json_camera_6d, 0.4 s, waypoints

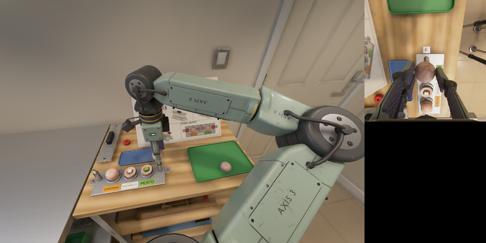R -85 105 455, 0 80 60, 16 60 -79, 40. Base. Camera 476, 0 -80 -60
{"arm": {"position": [-0.085, 0.105, 0.455], "rotation": [0.987, -0.100, 0.124, 0.159, 0.595, -0.788], "gripper": 0.040}, "base": [0.000, 0.000, 0.000]}

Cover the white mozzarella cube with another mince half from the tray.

{"arm": {"position": [-0.182, 0.138, 0.455], "rotation": [0.987, -0.094, 0.129, 0.160, 0.596, -0.787], "gripper": 0.039}, "base": [0.000, 0.000, 0.000]}
